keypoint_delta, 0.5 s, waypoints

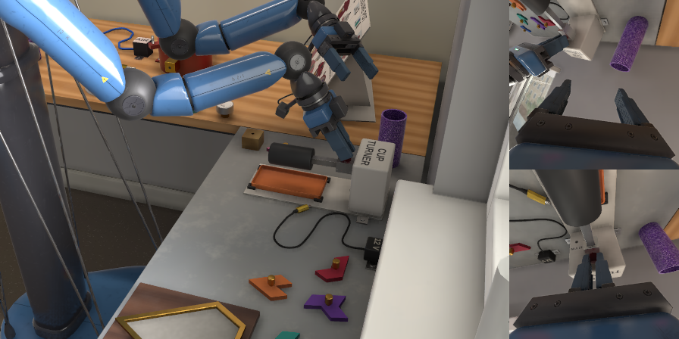R 189 702 1093, 52 84 -16, 31 -1 95, 12. L 228 606 1266, 45 43 -78, 78 24 58, 82. Base. Camera 820, 0 57 82, 100 0 0

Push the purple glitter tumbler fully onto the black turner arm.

R497496501495500489503500512 L496614467560416562594457520 B500500500
